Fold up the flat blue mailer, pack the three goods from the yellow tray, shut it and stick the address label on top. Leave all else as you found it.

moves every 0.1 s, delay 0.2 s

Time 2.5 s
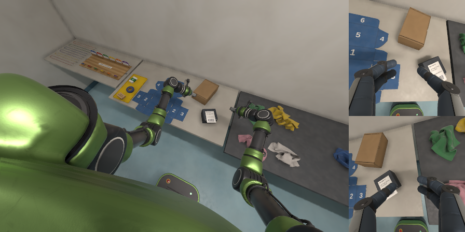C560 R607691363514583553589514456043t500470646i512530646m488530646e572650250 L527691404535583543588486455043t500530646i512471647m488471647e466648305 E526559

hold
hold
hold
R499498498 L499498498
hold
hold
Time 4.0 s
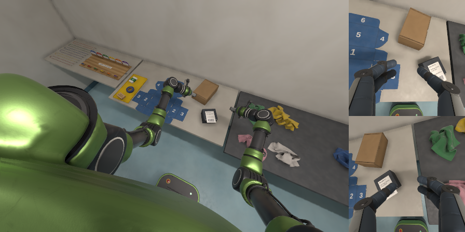C560 R606690364513583554589514456043t500470646i512530646m488530646e572650251 L526691405534583544589486457043t500530646i512471647m488471647e465649305 E526559

hold
hold
hold
hold
hold
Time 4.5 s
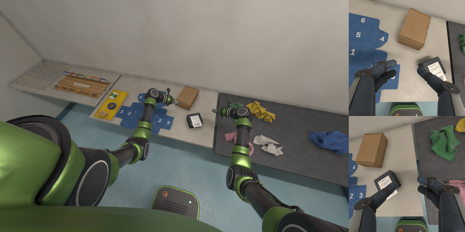C556 R580692381503583555595514473043t500470646i512530646m488530646e567651263 L493692406526583549595486473043t500530646i512471647m488471647e452650297 E515555

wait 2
B500502500
B501507500
B503515500
R498499499 B505524501
B507533501
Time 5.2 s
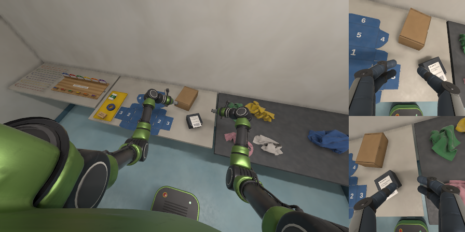C556 R578692382503583555595514474043t500470646i512530646m488530646e566651264 L492692407525583549596486474043t500530646i512471647m488471647e451650297 E515555

B508541501
B509548501
B510553502
B511558502
B512562502
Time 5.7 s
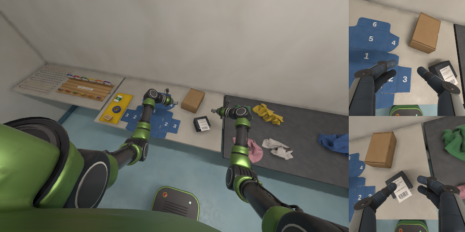C556 R579692381503583555595514474043t500470646i512530646m488530646e568651262 L492692406525583549596486474043t500530646i512471647m488471647e453650296 E515555

B513566502
B514568502
B514569502
B513570501
B512569501
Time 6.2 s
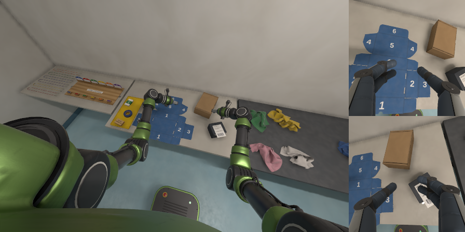C556 R579692381503583555595514474043t500470646i512530646m488530646e570651261 L492692406526583549596486474043t500530646i512471647m488471647e455650295 E515555

B512566502
B512563502
B512558502
B511553502
B510547502
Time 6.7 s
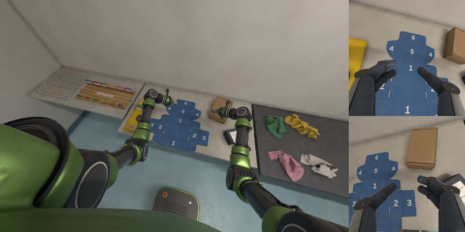C556 R579692381503583555595514474043t500470646i512530646m488530646e570651263 L492692407526583549596486474043t500530646i512471647m488471647e455650296 E515555

B508541501
B507534500
B505526501
B503517501
B501508501
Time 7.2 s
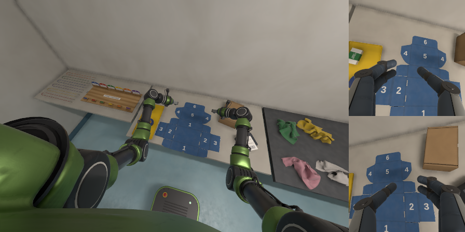C556 R580692381503583555595514474043t500470646i512530646m488530646e569651262 L493692406526583549595486474043t500530646i512471647m488471647e454650295 E515555

hold
hold
hold
hold
hold
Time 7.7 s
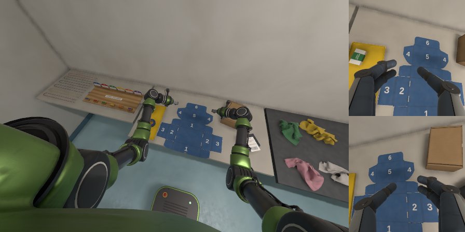C556 R579692381503583555595514473043t500470646i512530646m488530646e566651263 L492692406525583549596486474043t500530646i512471647m488471647e451650297 E515555

hold
R499502499 L499502499
R500508499e501507502 L500507499e500507502
R501516498e501516502 L501516498e500516502
R501525498e501524502 L501525498e500524502
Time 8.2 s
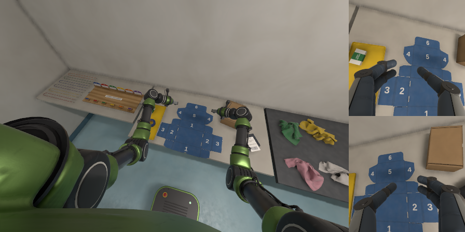C556 R579692381503583555595514474043t500470646i512530646m488530646e567651263 L492692406526583549596486474043t500530646i512471647m488471647e452650297 E515555

R500532499e501528502 L500532499e500527502
R500534499e501528502 L500534499e500528502
R499533499e501528502 L499532499e500528502
R499530499e501528502 L500529499e500528502
R500528499e501528502 L500528499e500528502
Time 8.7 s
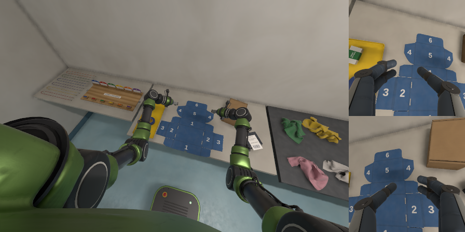C556 R579694381503583555595514474043t500470646i512530646m488530646e566650263 L492694406525583549596486474043t500530646i512471647m488471647e451649297 E515555

R500528499e501528502 L500528499e500528502
R500527499e501528502 L500528499e500528502
R500527499e501528502 L500527499e500528502
R500527499e501528502 L500527499e500528502
R500523499e501528502 L500523499e500528502
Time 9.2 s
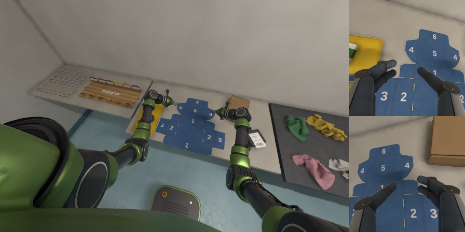C556 R579694381503583555595514474043t500470646i512530646m488530646e566650264 L492694406526583549596486474043t500530646i512471647m488471647e451649297 E515555

R500516499e501523502 L500516499e500523502
hold
hold
hold
hold
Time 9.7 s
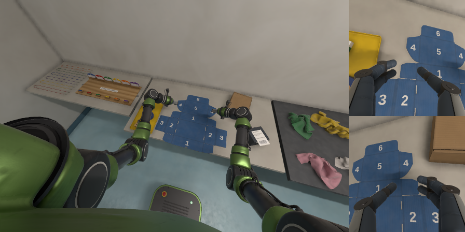C556 R579692381503583555595514474043t500470646i512530646m488530646e566651263 L492692406526583549596486474043t500530646i512471647m488471647e451650297 E515555

R502522497 L502522498
R504543496500501500500 L504543498500501500500
R505559495 L505559497
R504560495 L505560497
R503553494 L502553496
R501545494 L500545495
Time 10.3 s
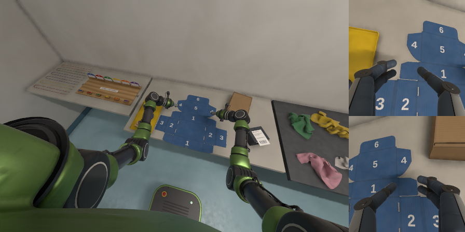C556 R580701381503583555595514473043t500470646i512530646m488530646e567651264 L493701406526583549595486473043t500530646i512471647m488471647e452650298 E515555

R500535494 L499534495
R499526496499500500500 L499525496
R499519497 L500518497
R499514499 L500514498
R499513499500500500500 L500513499
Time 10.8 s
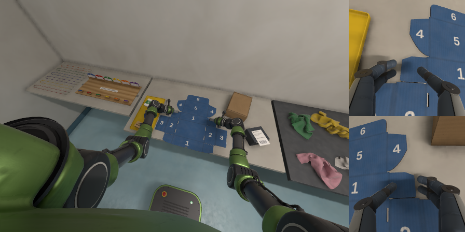C556 R581718379503584555595514473043t500470646i512530646m488530646e568650265 L494718405526583549595486473043t500530646i512471647m488471647e452648300 E515555

R500511499 L500511499
R500508499
L500507498499501500500
Rm500501502
Rm500502502 Lm500497502
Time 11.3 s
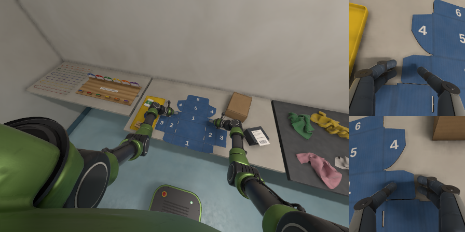C556 R581723380504583555595513473042t500470646i512530646m488528645e568649268 L494722406526583550595487473042t500530646i512471647m488472645e453647303 E515555

hold
Rm500503503 Lm500496503
R498505498 L501506497
R495505494m500504503 L502505492m500495503
R493504490498500502500 L504505487498500499500
R490504486 L505505482497500499500m500494503
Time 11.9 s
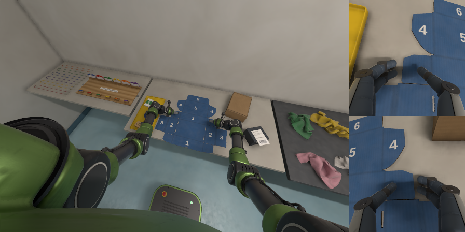C556 R581723381505584555595513472042t500470646i512530646m488527646e569649269 L494723407525583549595487472041t500530646i512471647m488473645e453646305 E515555

R490504482497500502500m500504502 L505505477496500500500
R495504481m500504502 L507505477
R501504481498500502500 L509505477
R510505478497500502500 L514506475496500499500
R516504474497500502500m500506501 L518506471
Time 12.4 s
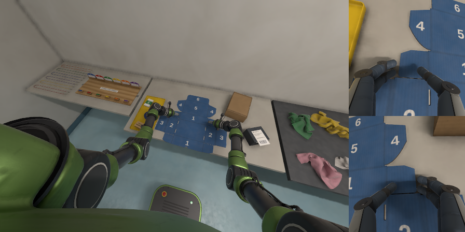C556 R579722376504584553595513473042t500470646i512530646m488529647e567651264 L495722402525584548595488472043t500530646i512471647m488469647e453649299 E515555

R519504468496500502500 L520507465495500499500m500501500
R518504464496500502500m500509501 L519507461495501500500m500503500
R514504462m500510502 L516507458495501500500m500504500
R510504461497499501500m500510502 L511506457m500505500
R505504462m500510502 L506506458496500499500m500505500
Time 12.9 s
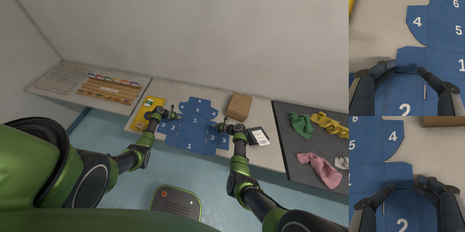C556 R584722367503586551595513472041t500470646i512530646m488526646e567654257 L501722392524586546595488473045t500530646i512471647m488466647e454654290 E515555

R501504464498500501500m500510501 L501506461m500505500
R498504470m500510501 L498505469m500504500
R497504477 L497505476
R497505485
R498502492 L498501491
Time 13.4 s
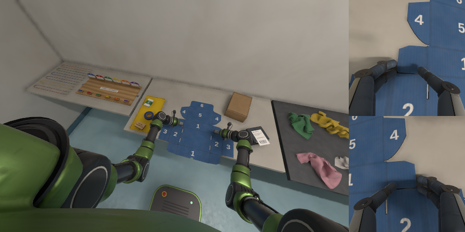C556 R586722355502587549595513473043t500470646i512530646m488531647e564658247 L503722379524587543595488472042t500530646i512471647m488472646e453658278 E515555

R502486498m500505501 L496486500m500498501
R505470503m500504501 L493470506
R506467505m500502501 L493467509m500497501
Rm500495500 L495475506m500498500
Rm500494499
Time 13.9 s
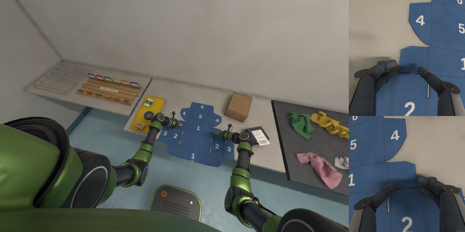C556 R586720352502588548595513473046t500470646i512530646m488536647e563659244 L501720376524588542595487473042t500530646i512471647m488472647e451659274 E515555

Rm500494499
hold
R500499499
hold
hold
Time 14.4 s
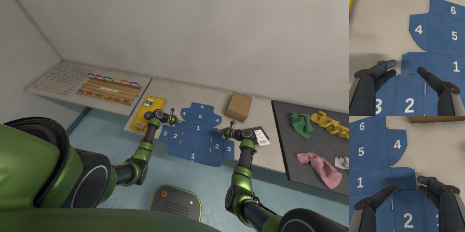C556 R587714353501588548595514472043t500470646i512530646m488530647e563658244 L500714378524588542595486473043t500530646i512471647m488470647e451659275 E515555

B501496500
B502486499
B503476499
B503475499
B502485500
hold
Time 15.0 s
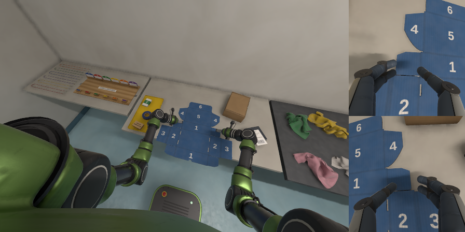C556 R588713352502588548595513472043t500470646i512530646m488530647e564658244 L501714378525587542595486473043t500530646i512471647m488470647e452659275 E515555

hold
hold
hold
hold
hold
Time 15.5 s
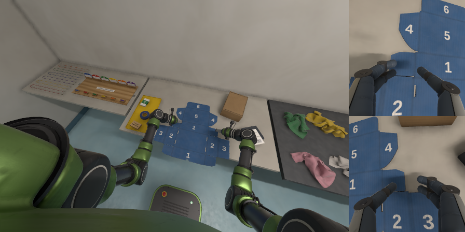C556 R587713353502588548595513472043t500470646i512530646m488530647e565659244 L500714378525587542595486473043t500530646i512471647m488470647e453659275 E515555

hold
hold
hold
hold
hold
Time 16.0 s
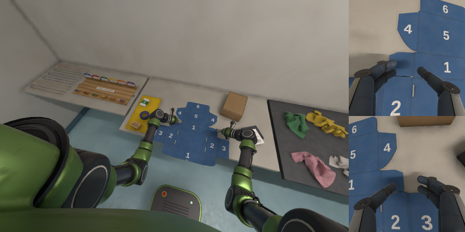C556 R586714353501588548595514472043t500470646i512530646m488530647e563658244 L500714378524588542595487473043t500530646i512471647m488470647e451659275 E515555

hold
hold
R488496481497491494500 L507501498494500510500
R474493463494481489500 L516502497488500518500
R463490447491473484500 L534503495485500520500
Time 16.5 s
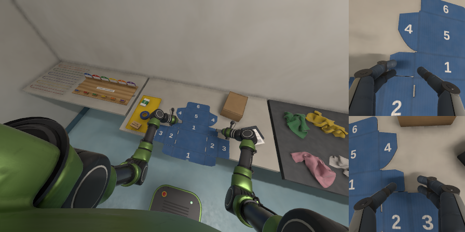C556 R587714353501588548595514473043t500470646i512530646m488530647e563658244 L500714378524588542595487473043t500530646i512471647m488470647e451659275 E515555

R458489441490469482500 L550503491485500516500
R458489439489468481500 L563504488487500511500
R457489439489467480500 L568505487488500507500
R455491443494465479500 L559511488491500505500
R452494449499462478500 L545518491493500503500
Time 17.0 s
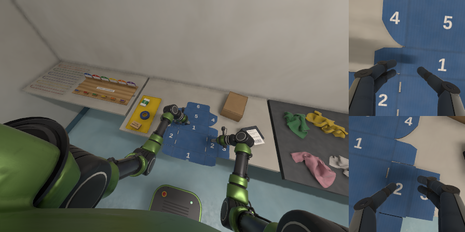C556 R573711334505592539599492507043t500470646i512530646m488530647e557661234 L515716375505597525596502473043t500530646i512471647m488470647e460655285 E515555

R449498457507459477500 L526521494
R446500463512456477500 L513521496
R445502467516455477500 L504518498
R445503469517454477500 L501515498
R446503470518454478500 L499511499
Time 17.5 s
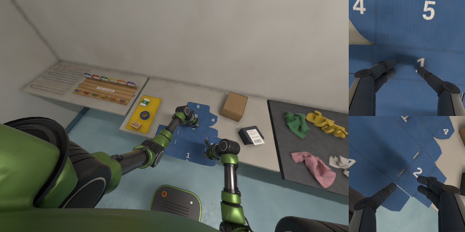C556 R554709317511588547577462552043t500470646i512530646m488530647e551661216 L529723372501598518596504473043t500530646i512471647m488470647e469649293 E515555

R447504471518453478500 Lm500501500
R448505472518453478500
R450506474517455478500 Lt500502501m500502501
R459516478514463482500 Lt500503501m500503501
R469526485510472487500
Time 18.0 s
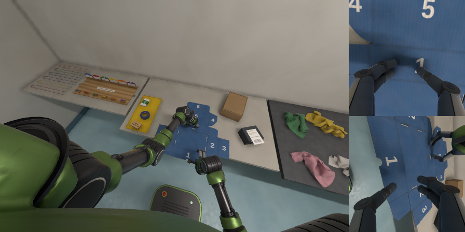C556 R534710307500572570521432570043t500470646i512530646m488530647e559658199 L530724374502598518596503473042t500529645i512471647m488469646e471648296 E515555

R482538492506483492500 Lm500504501
R492544500
R500539510 Lt500504502
R505528520
R507516527 Lm500504502
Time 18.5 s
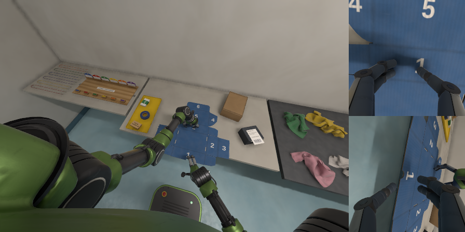C556 R524721303488564576489423563043t500470646i512530646m488530647e567656196 L530724374502598518596503473042t500529645i512471647m488469646e470648296 E515555

R508506530
R506493523 Lm500505501
R504480514 Lt500504501
R502468507
R502461504501500501500
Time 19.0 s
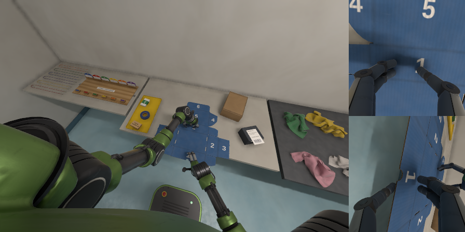C556 R527726312487564576489423563043t500470646i512530646m488530647e562658202 L530723373502598518596503473042t500530645i512471647m488470647e471648296 E515555

R502453506503500501500 Lt500505501
R503447509505500501500
R504440514506500501500
R506436519507500501500
R508435526508500501500
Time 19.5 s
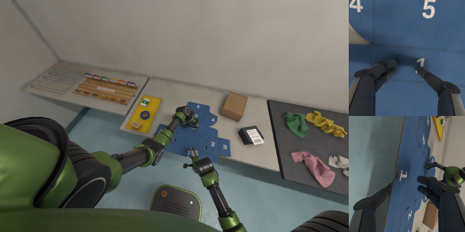C556 R527710314487562577490421561044t500469646i512530646m488530647e562658201 L530723374501598518596503473043t500530645i512471647m488470647e471648296 E515555

R510437533508500501500t500502499
R512442540507500501500 Lt500505502
R513449545505501501500t500503499
R514455549504501501500
R515459552t500503499
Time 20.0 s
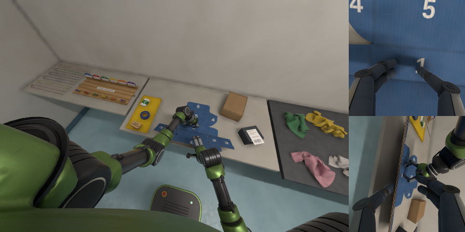C556 R530686325486554583491416553045t500468645i512530646m488530647e558660205 L530723374501598518596503473043t500530646i512471647m488470647e471648296 E515555

R515462553503500500500t500503500 Lt500505501
R514467549t500503500
R505488519
R496510486500500500500t500505499 Lt500505501
R487528458499500500500t500510499 Lm500505500
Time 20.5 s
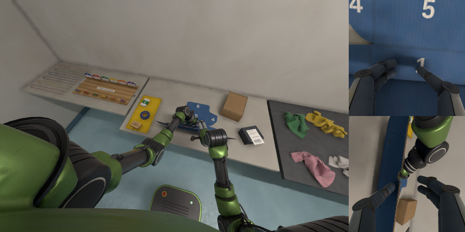C556 R536672343486552584491414551048t500465646i512530646m488530647e553662225 L530723374502598518596503473043t500531646i512471647m488470647e470648296 E515555

R483540442498500500500t500509499
R483548438496500499500
R484553440494500499500
R485554441492500498500t500502500
R485550443491500499500t500501500 Lt500503500
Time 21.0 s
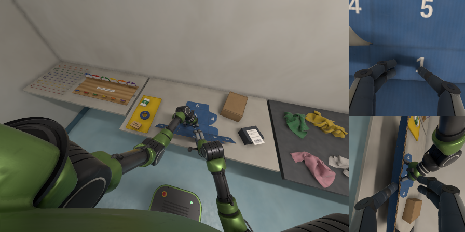C556 R531683327486553583491415553040t500473645i512530646m488530647e556661211 L530723374502598518596503473044t500532646i512471647m488471647e471648296 E515555

R489536457492500499500t500499500
R493521474t500497500
Rt500496500 Lt500502501
R499503496
hold
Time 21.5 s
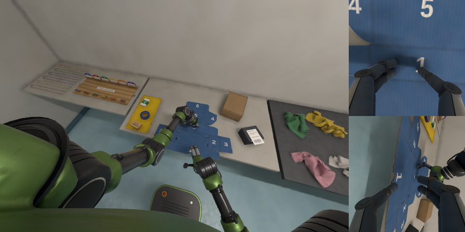C556 R526698310487561578490421560041t500472645i512530646m488530647e564657198 L530723374502598518596503474044t500532645i512471647m488471646e470648296 E515555

Lt500502501
hold
hold
R500500501 Lt500501501
R500501502
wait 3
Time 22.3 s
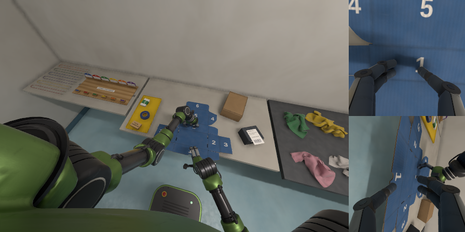C556 R526699310487562578490421561043t500470645i512530646m488530647e564657198 L530723374502598518596503473044t500531645i512471647m488470647e471648296 E515555

Lt500501501
hold
Lm500505500
R500496496498508496500
R500489490494522488500 Lt500501501
R500483485493536483500
R500480484496544482500
R502483490498546490500 L490502495499500498500t500501501m500506500
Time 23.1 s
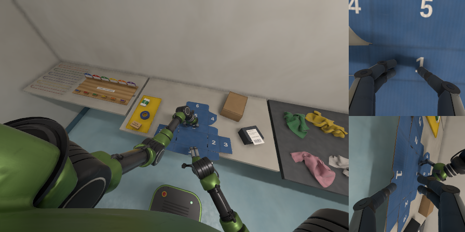C556 R526697308499565576492424564043t500470645i512530646m488530647e564658200 L530723374502598518596503473043t500531646i512471647m488470647e470648296 E515555

R504489502499546502500 L476485495499500494500
R507497516501545516500 L462468495499500490500
R509504528505542527500 L452450497499500486500t500499500
R511510535511540534500 L446448491498500485500t500499499m500497500
R512513539517538538500 L441457482497500485500m500495500
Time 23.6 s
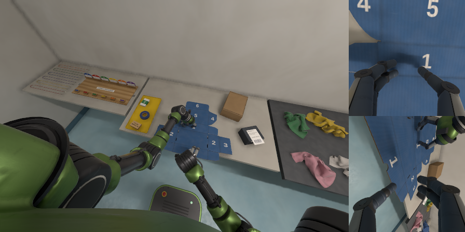C556 R528693307542568560529427562043t500470645i512530646m488530647e559661214 L523719372508598517596497474042t500532647i512471647m488475647e466651291 E515555

R514516541520538540500 L437469473495501486500
R514518541522538541500 L435478468494501487500
R516525543519538540500 L434483464493501487500
R519536546513536537500 L433486463493501487500
R521546548507533534500 L434488461493501487500
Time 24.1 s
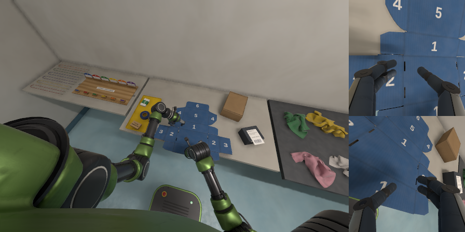C556 R533699322536575555583447518043t500470645i512530646m488530647e556661215 L501705365527596512594477474043t500531646i512471647m488471647e453657280 E515555

R522552547503530531500 L436492459493502487500
R519552537501524525500 L447502454492502487500
R513546523 L462517447492502488500
R507537511 L477530441491503488500
R503527503 L486538437491503488500
